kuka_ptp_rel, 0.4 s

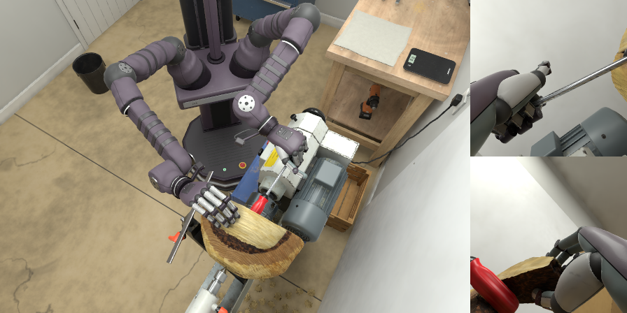R joints 27 49 43 80 -69 -41 12, 863 -122 1292, 78 58 -25, 17 20 97, 26, tips 16 19 140, 21 62 141, 4 58 140, -13 55 136, -28 57 121. L joints -1 41 35 94 -114 83 110, 754 105 1222, 45 32 -83, -66 -50 -55, 0, tips 59 -114 86, 22 -40 58, 5 -38 54, -12 -35 47, -28 -40 52. Torso joints 574. Camera 1102 -148 2053, -47 9 -88, 24 97 -3

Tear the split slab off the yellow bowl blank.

R: PTP_REL {A1 0.11, A2 -0.17, A3 0.03, A4 0.26, A5 0.15, A6 -0.10, A7 -0.13}
R: GRIP(11.6)
L: PTP_REL {A1 -1.50, A2 0.02, A3 -0.28, A4 -2.85, A5 1.48, A6 0.32, A7 -5.82}
L: SET_little({little_x 0.2, little_y 0.4, little_z -1.1})
